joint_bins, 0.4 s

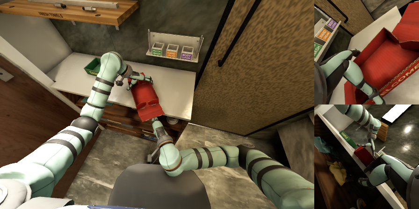R joints 41 27 -81 124 -13 -97 108, 382 37 789, 60 22 -77, 72 27 64, 12, tips 13 22 104, 13 56 105, 5 37 63. L joints 51 21 -7 86 89 -114 1, 577 130 832, -2 3 -100, -41 91 4, 81, tips 12 30 90, 18 -110 90, 4 -108 93. Torso joints 180. Base. Camera 177 5 1283, 54 4 -84, 6 -100 -1

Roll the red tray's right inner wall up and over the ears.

141 120 151 137 158 119 109 37 128 128 128 128 128 128 128 128 128 128 128 128 128 128 128 128 255 128 128 128 128 128 128 128 128 128 128 128 128 128
